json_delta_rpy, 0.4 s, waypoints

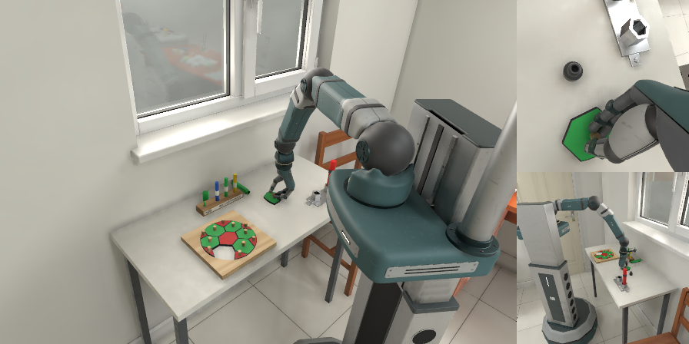R 171 -552 27, 53 -20 -82, -73 39 -57, 10, tips 15 30 125, 24 54 126, 7 57 125. Base. Camera 418 620 859, -13 -84 -52, -99 12 4

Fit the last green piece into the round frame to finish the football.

{"arm": {"position": {"x": 3.9, "y": -2.0, "z": 31.8}, "rotation": {"roll": -3.8, "pitch": -0.9, "yaw": 12.6}, "grip": 0.29, "thumb": {"thumb_x": 0.0, "thumb_y": -4.2, "thumb_z": -1.1}, "index": {"index_x": -0.5, "index_y": 13.6, "index_z": -0.7}, "middle": {"middle_x": 0.0, "middle_y": 10.8, "middle_z": -0.1}}, "base": {"forward": -0.1, "left": 0.0, "turn_left": 0.0}}
